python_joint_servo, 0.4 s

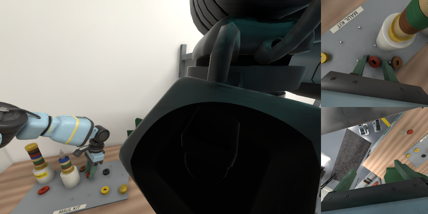R joints 144 9 -68 102 -55 107 -75, 298 12 373, 0 0 -100, 0 100 0, 110. L joints -35 128 23 84 114 -76 -7, 434 510 24, -38 14 -91, 34 94 0, 44. Torso joints 415. Base. Camera 196 33 523, 88 34 -34, 36 -93 0
right.servo_j([2.520, 0.149, -1.186, 1.786, -0.964, 1.860, -1.314])
right.gripper.move(0.110)
left.servo_j([-0.605, 2.234, 0.408, 1.466, 1.998, -1.331, -0.114])
left.gripper.move(0.044)
torso.move(0.415)
base.move(0.000, 0.000, 0.000)

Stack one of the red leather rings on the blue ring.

right.servo_j([2.520, 0.148, -1.186, 1.785, -0.964, 1.860, -1.315])
left.servo_j([-0.607, 2.235, 0.408, 1.465, 1.998, -1.329, -0.114])
left.gripper.move(0.020)
